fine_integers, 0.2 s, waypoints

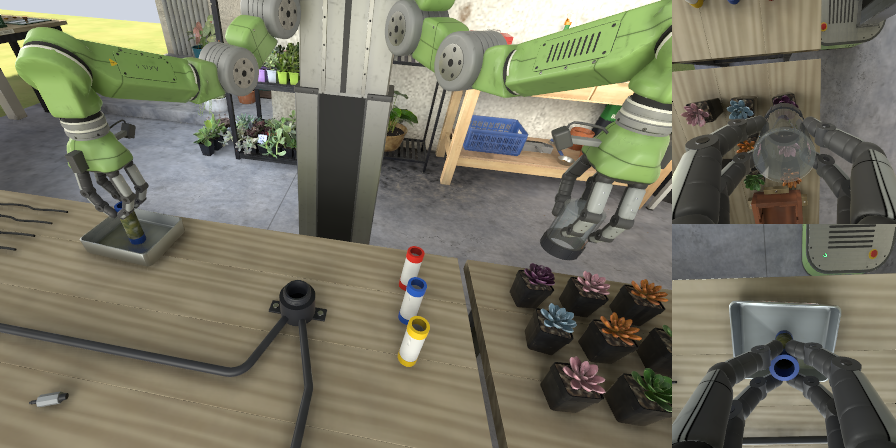R 413 -351 91, 0 0 -100, 0 100 0, 2, tips 19 -8 146, 18 10 146, -18 9 146, -18 -9 146. L 407 433 193, 0 0 -100, -99 10 0, 35, tips 19 26 146, 18 -26 146, -18 -25 146, -18 26 146. Base. Camera 842 121 477, -77 -10 -63, -17 98 5
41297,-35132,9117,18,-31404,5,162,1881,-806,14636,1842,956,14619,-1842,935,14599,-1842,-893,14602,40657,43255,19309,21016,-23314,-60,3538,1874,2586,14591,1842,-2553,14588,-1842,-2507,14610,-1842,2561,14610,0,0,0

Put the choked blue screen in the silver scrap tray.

41273,-35134,9081,-3,-31412,-3,719,1901,-1162,14677,1842,1283,14666,-1842,1275,14637,-1842,-1228,14636,40656,43307,19311,21137,-23210,-50,2052,1795,1545,14272,1942,-937,14079,-1742,-878,14097,-1742,739,13995,-9,-32,0
